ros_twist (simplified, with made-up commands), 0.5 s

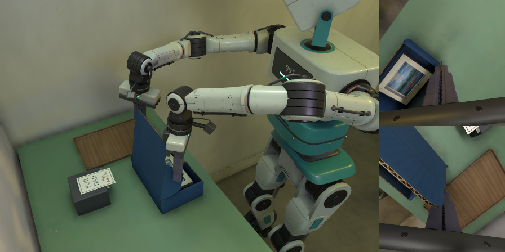R 606 -172 175, 7 -10 -99, 79 -61 12, 2. L 548 104 175, 9 9 -99, 48 87 12, 2. Base. Camera 722 734 895, -25 -74 -63, -95 32 0

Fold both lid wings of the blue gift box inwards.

right_twist: {linear: {x: -0.026, y: 0.022, z: -0.006}, angular: {x: 0.13, y: -0.02, z: -0.70}}
right_gripper: {position: 0.003}
left_twist: {linear: {x: -0.015, y: -0.029, z: -0.006}, angular: {x: -0.12, y: -0.06, z: 0.68}}
left_gripper: {position: 0.003}
cmd_vel: {linear: {x: 0.000, y: 0.000}, angular: {z: 0.000}}
